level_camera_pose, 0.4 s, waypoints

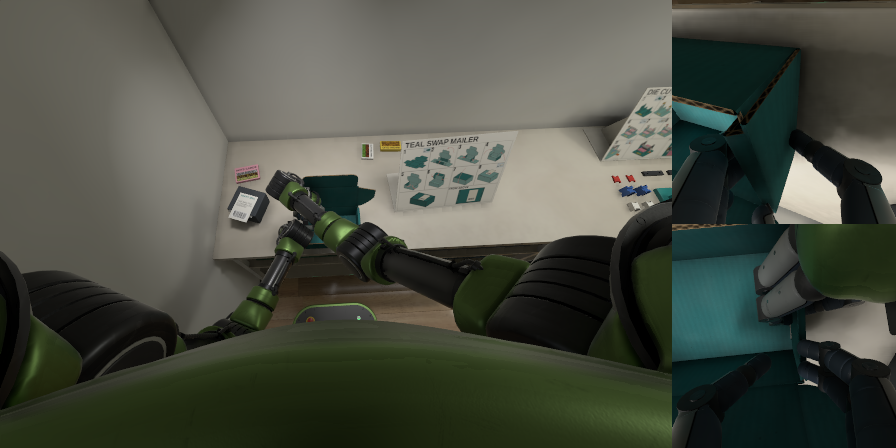R -101 885 408, -5 100 3, -100 -5 -5, 24, tips 0 -21 146, 12 20 146, -12 20 147. L -121 943 369, 28 86 42, -96 28 7, 6, tips 0 12 144, 12 -11 145, -12 -11 144. Base. Camera 978, 0 92 39, 100 0 0
R475721352495600503400495495024t500500500i500500500m500500500 L470736342528586542404528507006t500500500i500500500m500500500 B500500500

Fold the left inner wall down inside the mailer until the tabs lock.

R476723352495600503400495496024i500500501 L470736342528586542404528507000t500497499i500504499m500507497
